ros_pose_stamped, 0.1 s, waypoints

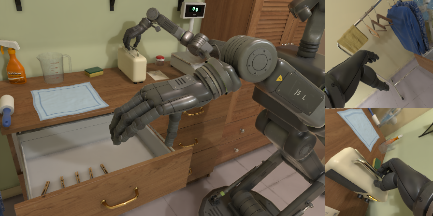R 458 -763 391, 8 -29 -96, 99 16 3, 13, tips 15 33 125, 21 61 126, 4 61 126, -12 62 122, -28 64 109. L 751 268 548, 34 -3 -94, -94 10 -34, 92, tips 15 7 124, 21 -100 125, 4 -101 125, -12 -101 122, -28 -100 104. Camera 884 604 814, -38 -78 -49, -92 39 9
right_pose: {position: {x: 0.4580, y: -0.7632, z: 0.3914}, orientation: {x: 0.644, y: 0.750, z: -0.084, w: 0.124}}
right_gripper: {position: 0.0132}
right_thumb: {thumb_x: 0.0151, thumb_y: 0.0331, thumb_z: 0.1247}
right_index: {index_x: 0.0210, index_y: 0.0615, index_z: 0.1255}
right_middle: {middle_x: 0.0041, middle_y: 0.0612, middle_z: 0.1256}
right_ring: {ring_x: -0.0124, ring_y: 0.0622, ring_z: 0.1218}
right_little: {little_x: -0.0280, little_y: 0.0645, little_z: 0.1092}
left_pose: {position: {x: 0.7507, y: 0.2676, z: 0.5482}, orientation: {x: -0.660, y: 0.731, z: -0.127, w: 0.116}}
left_gripper: {position: 0.0924}
left_thumb: {thumb_x: 0.0153, thumb_y: 0.0070, thumb_z: 0.1243}
left_index: {index_x: 0.0210, index_y: -0.1001, index_z: 0.1252}
left_middle: {middle_x: 0.0041, middle_y: -0.1008, middle_z: 0.1252}
left_ring: {ring_x: -0.0125, ring_y: -0.1014, ring_z: 0.1216}
left_little: {little_x: -0.0281, little_y: -0.1000, little_z: 0.1041}

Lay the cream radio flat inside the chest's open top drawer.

right_pose: {position: {x: 0.4578, y: -0.7628, z: 0.3925}, orientation: {x: 0.644, y: 0.750, z: -0.084, w: 0.124}}
right_gripper: {position: 0.0065}
right_thumb: {thumb_x: 0.0150, thumb_y: 0.0369, thumb_z: 0.1247}
right_index: {index_x: 0.0210, index_y: 0.0580, index_z: 0.1255}
right_middle: {middle_x: 0.0041, middle_y: 0.0567, middle_z: 0.1256}
right_ring: {ring_x: -0.0124, ring_y: 0.0587, ring_z: 0.1218}
right_little: {little_x: -0.0279, little_y: 0.0611, little_z: 0.1092}
left_pose: {position: {x: 0.7512, y: 0.2676, z: 0.5481}, orientation: {x: -0.660, y: 0.732, z: -0.124, w: 0.116}}
left_gripper: {position: 0.0912}
left_thumb: {thumb_x: 0.0153, thumb_y: 0.0069, thumb_z: 0.1239}
left_index: {index_x: 0.0211, index_y: -0.1007, index_z: 0.1252}
left_middle: {middle_x: 0.0040, middle_y: -0.0999, middle_z: 0.1252}
left_ring: {ring_x: -0.0125, ring_y: -0.1019, ring_z: 0.1216}
